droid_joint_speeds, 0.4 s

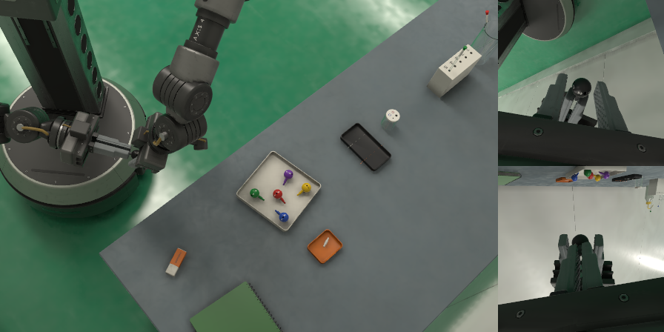R joints 55 -14 -86 79 -5 -13 45, 419 373 149, 14 98 -12, -98 12 -17, 5. L joints -38 122 14 109 -37 40 43, 423 401 146, -9 -50 -86, 99 -9 -5, 35. Torso joints 738. Camera 928 605 1246, -42 3 -91, -7 100 7

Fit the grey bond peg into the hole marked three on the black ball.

[0.41, -0.03, -0.60, 0.01, 0.49, -0.03, -1.41, 1.00, -0.08, -0.12, 0.00, -0.16, 0.12, 0.27, -0.19, 0.68, 0.000]
